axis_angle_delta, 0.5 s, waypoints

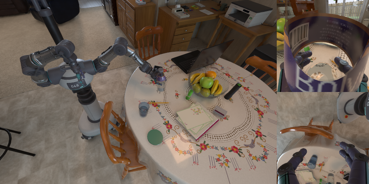R 263 62 286, 17 7 -98, -98 7 -17, 55, tips 0 -33 97, 8 33 97, -8 33 97. L 319 546 130, 86 45 -25, 42 -89 -15, 38, tips 0 25 94, 8 -23 95, -8 -26 97. Camera 790 138 764, -56 26 -78, 40 92 2

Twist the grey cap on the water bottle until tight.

right position: -0.1 1.9 1.6; rotation: 0.06 -0.40 0.92 21.3; gripper: 3.4; thumb: 0.0 0.6 -0.1; index: 0.0 -0.8 -0.1; middle: 0.0 -0.8 -0.1
left position: -0.5 -7.9 0.5; rotation: 0.32 0.18 -0.93 22.4; gripper: 2.3; thumb: 0.0 -3.5 -1.8; index: 0.0 3.1 -1.3; middle: 0.0 3.2 -1.3
